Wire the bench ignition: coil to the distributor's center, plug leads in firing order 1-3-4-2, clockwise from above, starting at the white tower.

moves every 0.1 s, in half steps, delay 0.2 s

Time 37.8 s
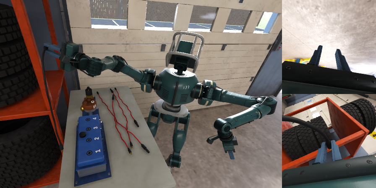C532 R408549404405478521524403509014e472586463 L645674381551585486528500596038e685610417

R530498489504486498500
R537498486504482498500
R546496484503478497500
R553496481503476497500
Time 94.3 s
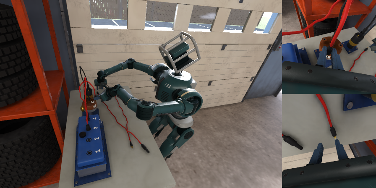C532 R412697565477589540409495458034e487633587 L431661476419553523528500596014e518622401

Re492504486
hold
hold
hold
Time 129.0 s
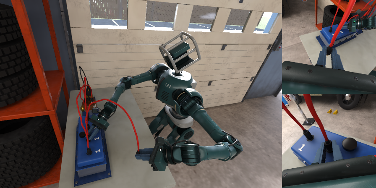C532 R441673393455550426415500552018e482642506 L510635347421553531537501593014e616635362

hold
R498524501
R498512501
R499502503
R499496503
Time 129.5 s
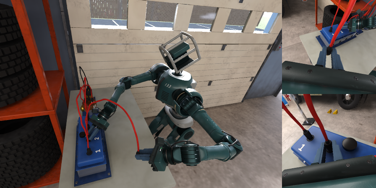C532 R441673393455551427415500552018e482642506 L510636347421553531537500593014e616635362

hold
hold
hold
hold
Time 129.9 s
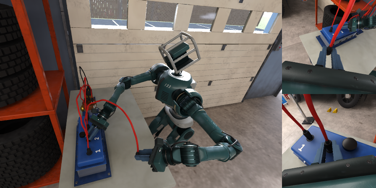C532 R440673393455552427415500553018e482642506 L510636346421553531537500593014e616635362

R500500500500500500500
hold
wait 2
R501500502500500500510
hold
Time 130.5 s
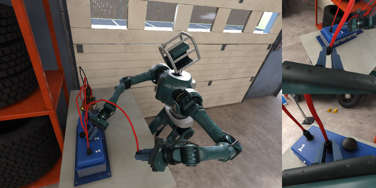C532 R440673393455552427415500552018e482642506 L510636347421553531537500593014e616635362

hold
hold
hold
R505496511502500499500 L494502511500498500500
R513492525 L487504525
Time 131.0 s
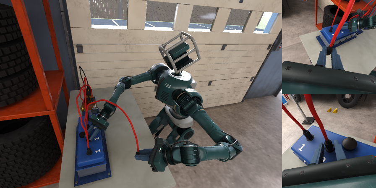C532 R441673393455552427415500552028e482642506 L510636347421553531537500593014e616635362

R535488544500502500500 L472508550
R558488562 L458512573500498500500
R564488572 L454512588
R559490575 L452512591500498500500
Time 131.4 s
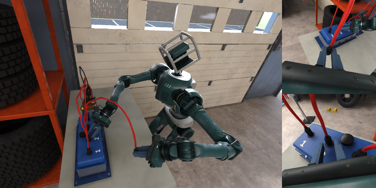C532 R445672399455553428415500553028e479642513 L506637352421553530536500593014e616635362

R541490583502502499500e484500577 L452514589500496500500
R517490593e486492587 L454514588
R502488600e491492598 L454514590501498502500
R497488602e498492599 L454514590
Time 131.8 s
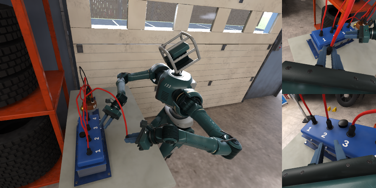C532 R457669416454553428416500554028e474643530 L496640372420553528534500594014e612632360

R492490602500502500500e505490601 L456512589500498500500
R490490601e512486602 L459514590
R488488601e521484602 L460514592500496500500e434456494
R488488601e529482601 L461514591
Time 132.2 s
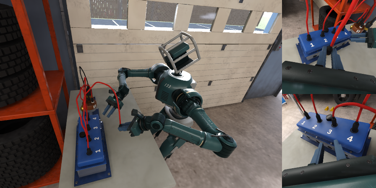C532 R456666438453552429416500555028e474641552 L486643392420553527532501595014e602626358

R486488602502502499500 L462512593
R485490600 L462516593502498499500
R485488600 L464514592502496499500
R485488600500502500500 L464512592501496502500
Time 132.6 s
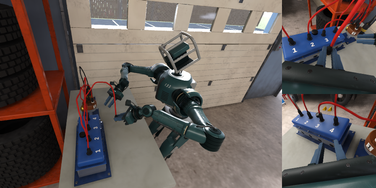C532 R454663461453553430417500556028e480638575 L477647413419553525531501595014e584617358

R484488599 L465512594501496502500e395482535
R483488599 L467514593e397486543
R483488601 L466514591500498500500e400490551
R483488599500502500500 L463514590500496500500e400494561
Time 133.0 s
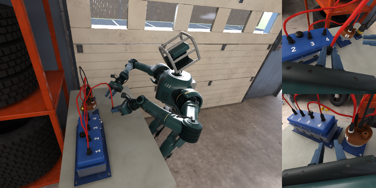C532 R451661483452553430418499557028e493635595 L469650435419553524528500596014e561612363

R483488599 L461516591e405500568
R483488599 L460514592500498500500e412504574
R484488599500502500500 L456514589500498500500e421506578
R485488600 L454514588501498502500e430506583
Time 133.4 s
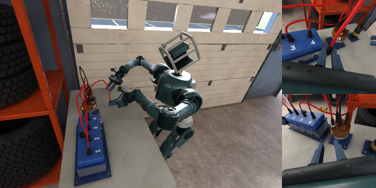C532 R447658506451553431418500557028e511631609 L461653455418553522526500597014e539610377

R485488600 L448514586501498502500
R484488599 L444514581500498500500
R485490590500502500500 L438514578500498500500
R486490578 L434512573500498500500e461512589
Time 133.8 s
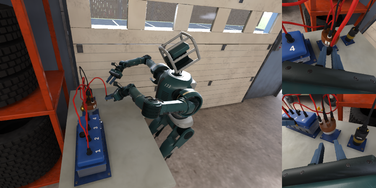C532 R444655529450553431419500558028e527630616 L450657476418553520524500597014e523612395

R490492557 L437510565500498500500
R494496536 L444510555501498502500
R496500517 L459508540501498502500
R500500504 L475504522
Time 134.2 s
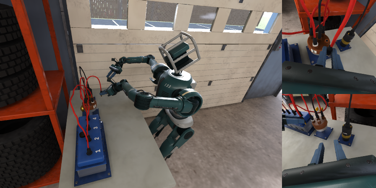C532 R441653546450552431419500559028e535630618 L437659492418554519522500598014e514616415

L488500507
hold
hold
L498500501
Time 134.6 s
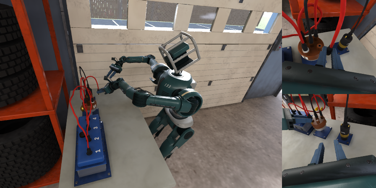C532 R441653548450553431419500559028e536630618 L431661499417553518521500598014e511619423

hold
L500500500
hold
hold
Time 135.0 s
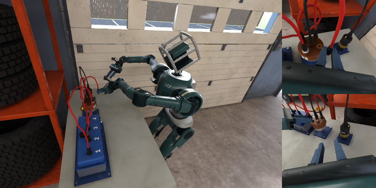C532 R441653548450553431419500559028e536630618 L430661499417553518521500598014e511619423

L484498494
L469498485
L460502478
L456506474
L466512478
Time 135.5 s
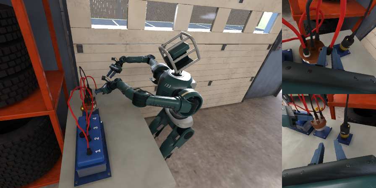C532 R441653548450553431419500559028e536630618 L426660497417553518521500598014e511619423

L481516487
L490518493
L497520499e498504505
Re501506502 L500524500
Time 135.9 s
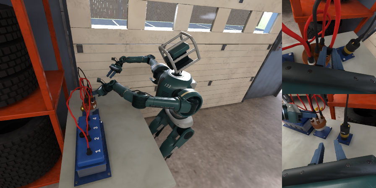C532 R441653548450553431419500559028e536630618 L419663493417553518521500598014e511622424

L502524499
L501520497
hold
hold
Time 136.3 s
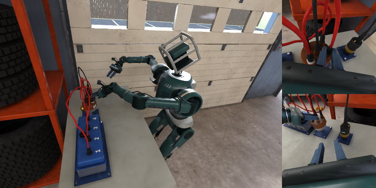C532 R441653548450553431419500559028e536631618 L419667493417552518521500598014e511624424

hold
hold
hold
hold
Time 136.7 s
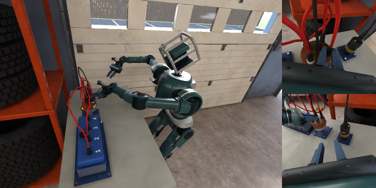C532 R441653548450553431419500559028e536631618 L419668493417552519521500598014e511625424

Re500486500 L499516498
L500524500
L500530500
L500536500
L499532498
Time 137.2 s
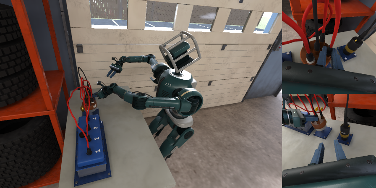C532 R441652548450552431419500559028e536629618 L419668493416551518521500598014e511625424

L499534498
hold
hold
L500524500
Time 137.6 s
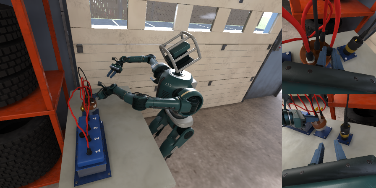C532 R441652548450552431419500559028e536629618 L419669493415550519522500598014e510626424

L500512500
L500504500
L500498500
L500496500
hold
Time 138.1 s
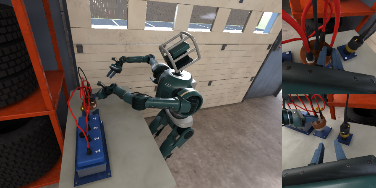C532 R441653548450553431419500559028e536629618 L419669493416552518521500598014e510625424

hold
L502496499498500501510
hold
hold
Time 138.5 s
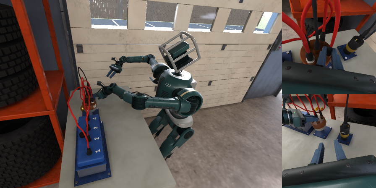C532 R441653548450553431419500559028e536629618 L419669493417553518521500598014e510625424

L500502500
L505502498
L518498496
L537492495
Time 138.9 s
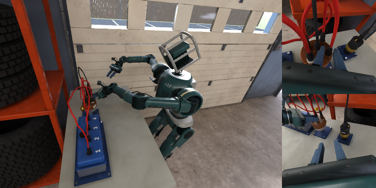C532 R441653548450553431419500559028e536629618 L419668493417553518521501598024e511624424

L561486495e507476466
L574480500e511468465
L577476510
L575474517501500497500
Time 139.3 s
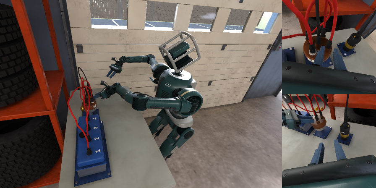C532 R441653548450553431419500559028e536629618 L428667492417553518521501598024e512622419

L574470520
L571470521500498500535e505470502
L563472520
L548480516
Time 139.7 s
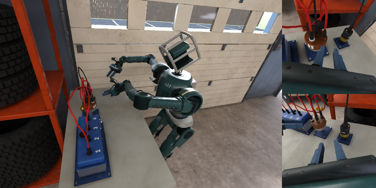C532 R441653548450553431419500559028e536629618 L445661495417553518521500598024e514616414

L530488509
L516492506
hold
hold
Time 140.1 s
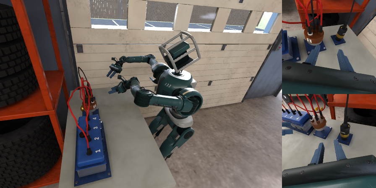C532 R441653548450553431419500559028e536629618 L456656498417553517521500598055e514612415

hold
hold
hold
hold
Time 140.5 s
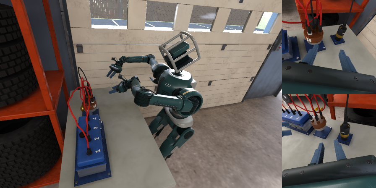C532 R441653548450553431419500559028e536629618 L456655498417553517521500598059e514611415

hold
hold
hold
hold
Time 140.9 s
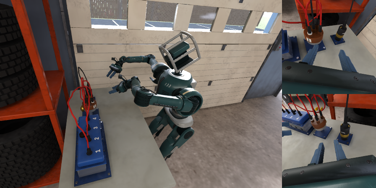C532 R441653548450553431419500559028e536629618 L456656498417553517521500598059e514611415

hold
hold
hold
hold
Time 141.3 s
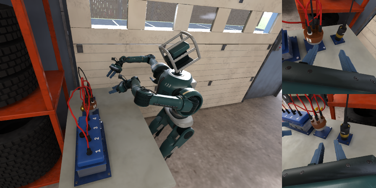C532 R441653548450553431419500559028e536629618 L456656498417553517521500598059e514611415

done
